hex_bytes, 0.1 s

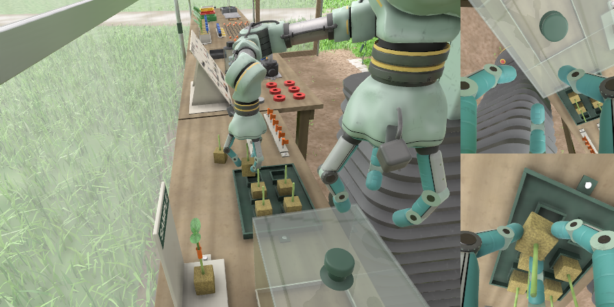R 18 457 669, -1 100 0, 100 1 -5, 37, tips 0 -26 145, 24 12 146, -24 12 146. L 153 249 274, 0 100 0, -100 0 -9, 54, tips 0 35 147, 30 -18 147, -31 -17 147. Base. Camera 539, -4 54 84, 100 7 0

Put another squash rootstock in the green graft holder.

8218E87F67FA8007ACD7A8008008008008008008008008008008008008008008009E1800800800800800800800800800800800800
